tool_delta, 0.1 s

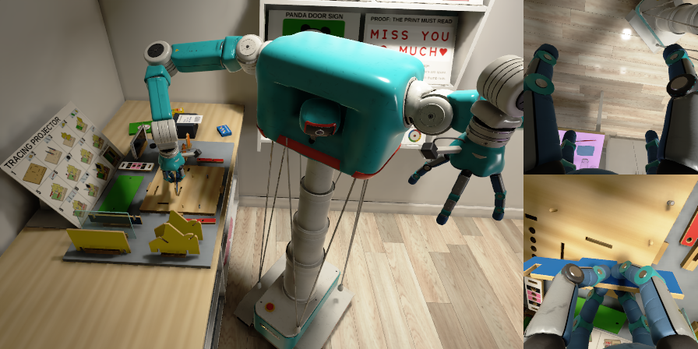R -285 731 865, -3 98 17, -53 13 -84, 6, tips 0 -10 122, 10 0 123, 0 9 123, -9 0 123. L 361 398 434, 0 100 0, -78 0 62, 126, tips 0 73 123, 73 0 123, 0 -73 123, -73 0 123. Base. Camera 862, 1 63 77, 100 -2 0

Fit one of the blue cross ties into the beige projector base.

R490493543505500526494t500518488i470500476m500471477r529500477 L501500500500500500500 B500500500
